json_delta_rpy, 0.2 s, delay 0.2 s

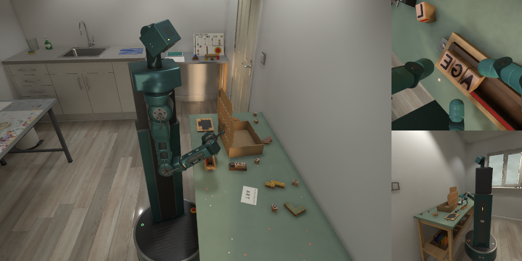R -43 283 65, -57 16 -80, 77 -21 -60, 55, tips 0 -37 152, 30 18 153, -31 18 153. Base. Camera 999 -138 929, -79 26 -55, 32 95 -1

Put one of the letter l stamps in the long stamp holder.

{"arm": {"position": {"x": 5.8, "y": -12.0, "z": -1.3}, "rotation": {"roll": 4.3, "pitch": -4.4, "yaw": 2.2}, "grip": 0.38}}
